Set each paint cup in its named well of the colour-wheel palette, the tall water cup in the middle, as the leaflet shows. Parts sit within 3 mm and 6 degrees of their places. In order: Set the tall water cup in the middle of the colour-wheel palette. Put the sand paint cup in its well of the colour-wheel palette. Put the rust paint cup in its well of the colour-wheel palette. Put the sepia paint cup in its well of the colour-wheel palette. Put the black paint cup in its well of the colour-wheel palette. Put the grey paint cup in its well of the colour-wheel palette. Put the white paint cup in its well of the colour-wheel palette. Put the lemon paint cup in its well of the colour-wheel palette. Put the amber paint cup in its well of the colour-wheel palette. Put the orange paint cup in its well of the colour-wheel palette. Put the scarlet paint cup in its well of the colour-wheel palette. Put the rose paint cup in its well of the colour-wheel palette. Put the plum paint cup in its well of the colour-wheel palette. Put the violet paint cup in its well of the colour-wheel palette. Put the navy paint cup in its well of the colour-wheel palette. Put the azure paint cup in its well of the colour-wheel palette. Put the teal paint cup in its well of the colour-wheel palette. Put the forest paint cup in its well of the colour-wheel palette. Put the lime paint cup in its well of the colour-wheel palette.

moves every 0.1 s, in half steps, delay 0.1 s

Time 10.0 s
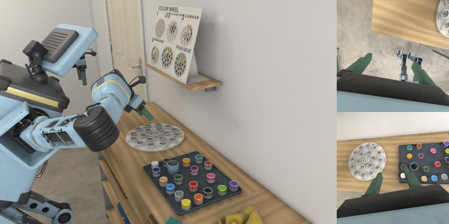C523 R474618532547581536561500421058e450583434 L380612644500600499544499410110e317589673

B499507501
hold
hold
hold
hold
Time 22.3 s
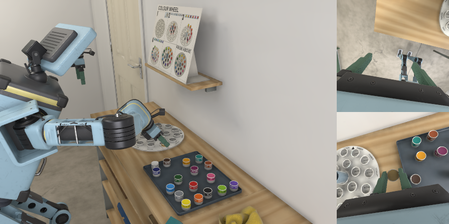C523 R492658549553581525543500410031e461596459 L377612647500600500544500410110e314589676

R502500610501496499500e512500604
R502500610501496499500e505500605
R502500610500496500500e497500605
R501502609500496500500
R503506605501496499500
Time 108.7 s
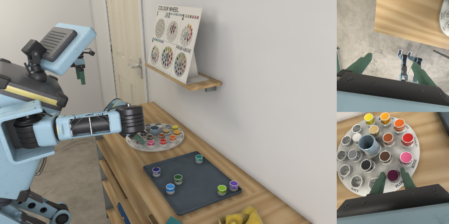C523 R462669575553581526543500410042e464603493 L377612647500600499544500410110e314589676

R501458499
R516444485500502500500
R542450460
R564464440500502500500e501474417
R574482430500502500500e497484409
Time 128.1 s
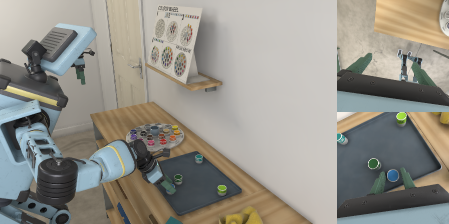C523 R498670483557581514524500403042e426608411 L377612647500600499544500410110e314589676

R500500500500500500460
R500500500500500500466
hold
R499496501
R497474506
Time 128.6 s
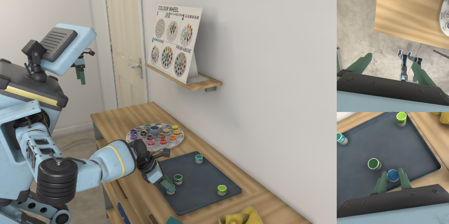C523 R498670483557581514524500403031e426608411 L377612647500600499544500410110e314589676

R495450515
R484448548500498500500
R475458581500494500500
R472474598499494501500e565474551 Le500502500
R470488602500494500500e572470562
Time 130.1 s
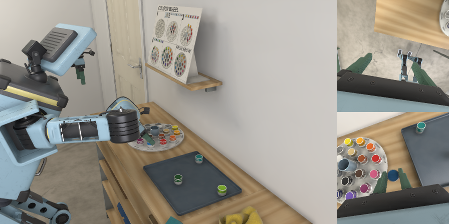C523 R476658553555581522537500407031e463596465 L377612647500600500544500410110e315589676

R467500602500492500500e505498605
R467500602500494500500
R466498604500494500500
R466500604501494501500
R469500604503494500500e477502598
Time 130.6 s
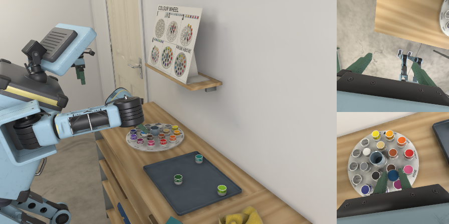C523 R466658582553581524542500409031e463596494 L377612647500600500544500410110e315589676

R469500601501494499500
R467504602501492499500
R469512598500492500500
R475520578
R484526550501498499500
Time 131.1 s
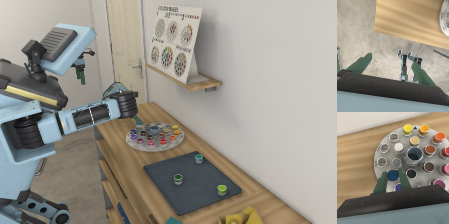C523 R457660610551581527547500412031e455599520 L377612647500600500544500410110e314589676

R492516524501498499500
R498506507
hold
hold
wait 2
R500498497
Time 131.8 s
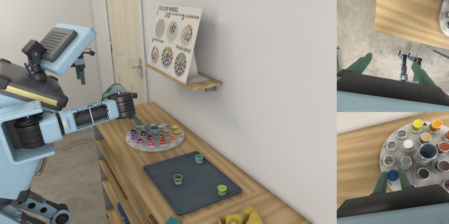C523 R456663614551581528548500412031e452602527 L377612647500600499544500410110e314589676

hold
hold
hold
R501512501
R500524503
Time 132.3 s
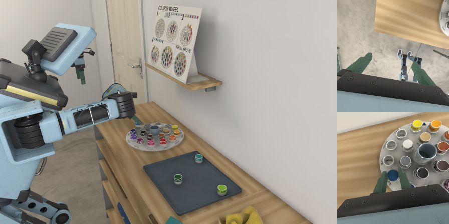C523 R456663614552581528548500412031e452602526 L377612647500600499544500410110e314589676

R499530501
R500528500
R500518500
hold
hold
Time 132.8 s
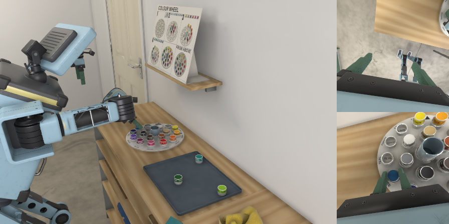C523 R456669614552581528548500412031e452606527 L377612647500600499544500410110e314589676

R500504500499500501511
hold
hold
hold
R500484500e500484500
R500456500e502468496
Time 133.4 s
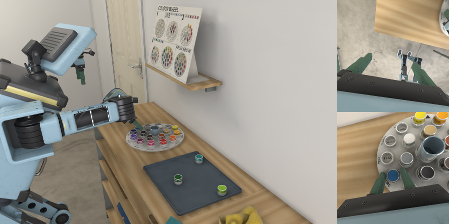C523 R456669614551581528548500412042e451606527 L377612647500600499544500410110e314589676

R513442485
R538446459500502500500
R558462437500504500500
R567480426500504500500
R572494421500504500500e532490417
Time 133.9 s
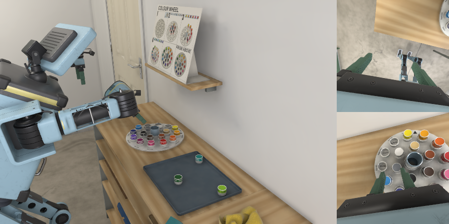C523 R463657606552581527547500412042e456598518 L377612647500600499544500410110e314589676

R572500421e527490417
R572500421500504500500
R572502421
R572504421500504500500
R573504420
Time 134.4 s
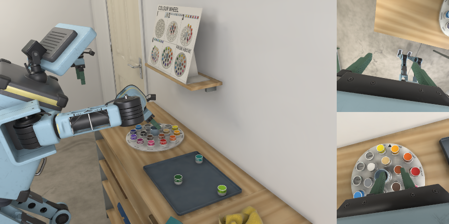C523 R483656585553581526544500410042e463597495 L377612647500600499544499410110e314589676

R572502421500504500500e504500425
R572502421e499498429
R572502421500504500500e496502432
R572500421500504500500e493502435
R570506420e492506439
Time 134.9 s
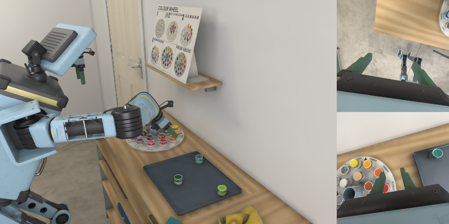C523 R503657563554581524541500409042e464598474 L377612647500600500544500410110e314589676

R572502421500504500500e490504446
R572504421
R572512421500504500500
R560522432
R542528452499502499500
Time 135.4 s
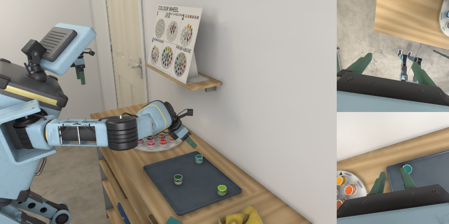C523 R523659541554581523538500408042e462600459 L377612647500600499544500410110e314589676

R525526474499502499500
R510512490
hold
hold
R500500500
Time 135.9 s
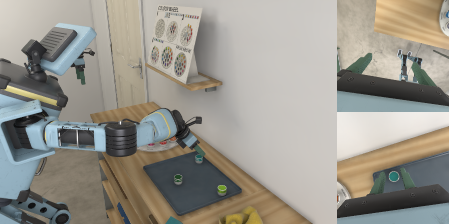C523 R530663534555581522537500407042e461603457 L377612647500600499544500410110e314589676

R500504500
R499516501
R499528501
R499530499
R500524500e503506506
R500514500e501496504
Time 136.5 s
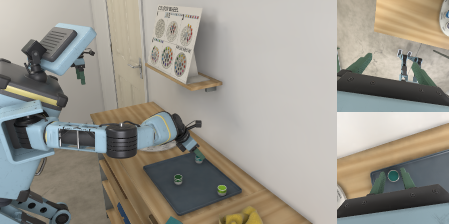C523 R529668534555581521537500407042e461605457 L377612647500600499544500410110e314589676

Re500498500
hold
R499500499500500500460
R500498500500500500460
R500500500500500500465
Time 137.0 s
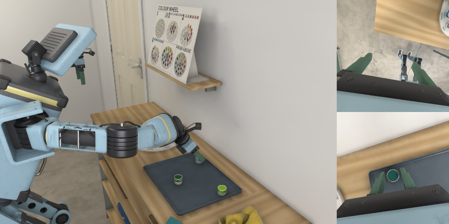C523 R529670534555581522537500407035e461605458 L377612647500600500544500410110e314589676

hold
R500496500
R497474503
R494448511500498500500
R476438536500494500500
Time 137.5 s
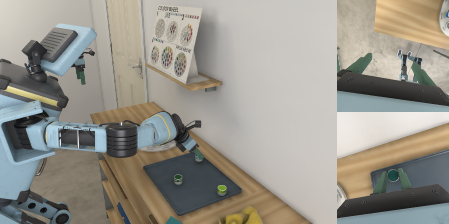C523 R529666535555581522537500407031e461604457 L377612647500600499544500410110e315589676

R457444562500494500500
R445462579500494500500e510478543
R442478587500492500500e511482553
R438492589499492501500e510486557
R439496587500492500500e508492558
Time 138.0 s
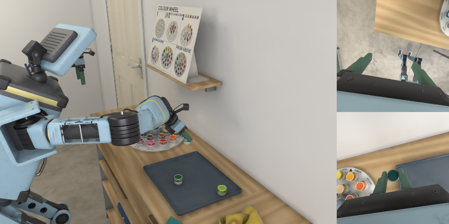C523 R516655554553581525543500410031e463598465 L377612647500600499544500410110e315589676

R439496590500492500500e507496565
R439500590501492501500e505498572
R439498590500492500500e501496574
R438498589500492500500e498498576
R439496587500494500500e493498578
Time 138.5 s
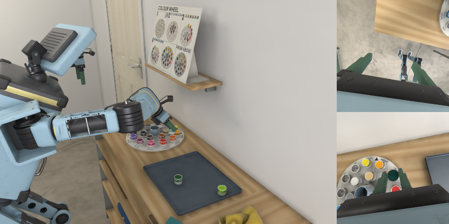C523 R499654579551581529550500413031e464597484 L377612647500600500544500410110e315589676

R439496587500494500500e489500576
R439492590501492499500e483496582
R439498587500492500500e479500580
R439500587501492501500e475502581
R439506587501492501500
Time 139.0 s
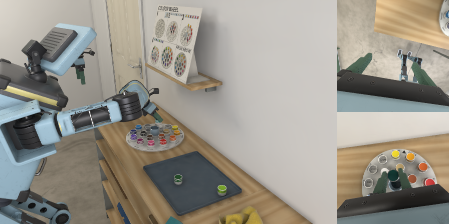C523 R482653603549581532555500417031e461596506 L377612647500600499544500410110e314589676

R441514586501492499500
R444524580501492499500
R459538558500494500500
R479544531500496500500
R493530513
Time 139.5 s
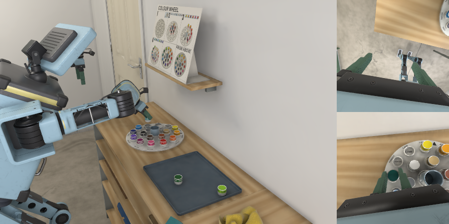C523 R468660623546581535561500421031e452601526 L377612647500600499544500410110e314589676

hold
hold
hold
R500512500
R500524500
R499530501
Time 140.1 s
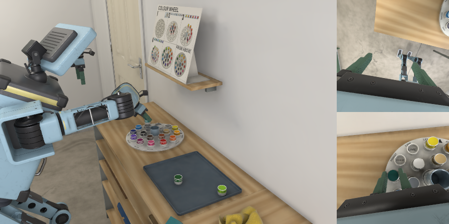C523 R467664624546581536561500421031e451604528 L377612647500600499544500410110e314589676

R500528500
R500516500
hold
hold
R500504500499500501511
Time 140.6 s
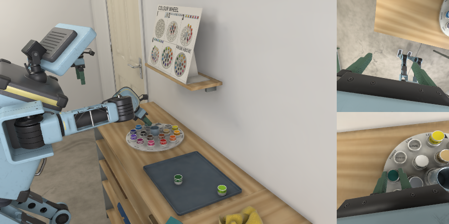C523 R467669624547581536561500421031e451607529 L377612647500600499544500410110e314589676

hold
R500504500500500500500
hold
R500496500
R500472497
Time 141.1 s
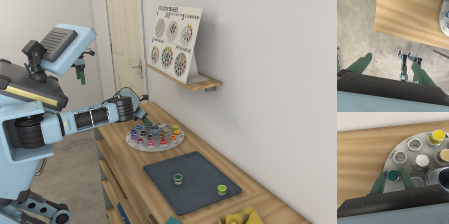C523 R467669624546581536561500421042e451607529 L377612647500600499544500410110e314589676

R503448492500502500500e506464489
R512444461500504500500e521456464
R522456427500506500500
R528474407500508500500
R530488400499508501500
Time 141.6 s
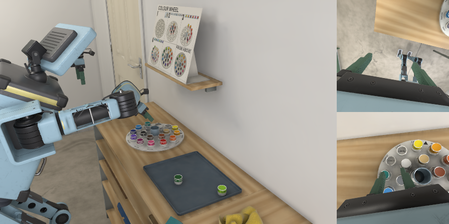C523 R470657613548581535558500419042e455599521 L377612647500600499544499410110e314589676

R531498399499508501500
R531500399500508500500e525488410
R531502396500508500500e520488407
R531502396499508501500e514494407
R531502399499508501500e508496407
